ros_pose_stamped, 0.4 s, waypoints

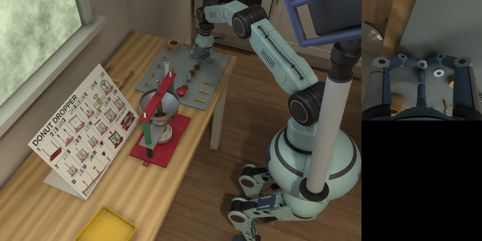R 483 -437 1, 1 0 -100, 1 100 0, 23, tips 0 -20 132, 18 9 131, -16 8 132. Base. Camera 86 862 1120, 24 -60 -77, -93 -37 0
pose: {position: {x: 0.4829, y: -0.4366, z: 0.0009}, orientation: {x: 0.003, y: 1.000, z: 0.002, w: 0.003}}
gripper: {position: 0.0228}
thumb: {thumb_x: 0.0000, thumb_y: -0.0200, thumb_z: 0.1319}
index: {index_x: 0.0181, index_y: 0.0095, index_z: 0.1313}
middle: {middle_x: -0.0159, middle_y: 0.0082, middle_z: 0.1319}
base: {forward: 0.0000, left: 0.0000, turn_left: 0.000}

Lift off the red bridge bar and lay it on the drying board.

pose: {position: {x: 0.4830, y: -0.4366, z: 0.0031}, orientation: {x: 0.003, y: 1.000, z: 0.002, w: 0.003}}
gripper: {position: 0.0293}
thumb: {thumb_x: 0.0000, thumb_y: -0.0231, thumb_z: 0.1324}
index: {index_x: 0.0197, index_y: 0.0110, index_z: 0.1324}
middle: {middle_x: -0.0201, middle_y: 0.0115, middle_z: 0.1329}
base: {forward: -0.0001, left: 0.0001, turn_left: 0.000}
